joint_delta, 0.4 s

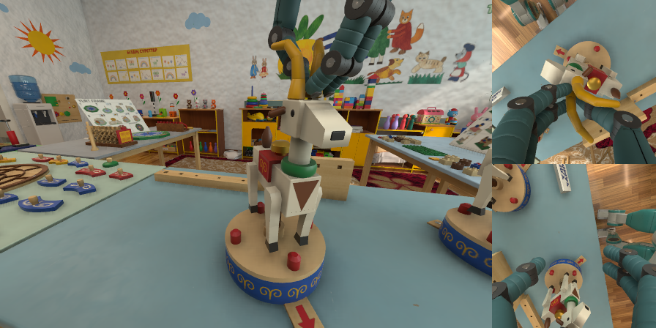R joints 133 67 -81 128 117 -85 -92, 349 -109 272, 0 0 -100, -100 1 0, 71, tips 0 -44 146, 12 43 147, -12 44 147. L joints 148 57 -101 121 -61 71 147, 374 59 261, 4 0 -100, 46 89 2, 3, tips 0 10 146, 12 -10 147, -12 -9 147. Torso joints 413. Base. Head 25 19. Camera 184 39 238, 86 40 -33, 42 -91 0

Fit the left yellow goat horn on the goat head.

R500500500500500500500501t500499500i500500500m500500500 L499499499502498498502497t500499500i500501500m500501500 B500500500
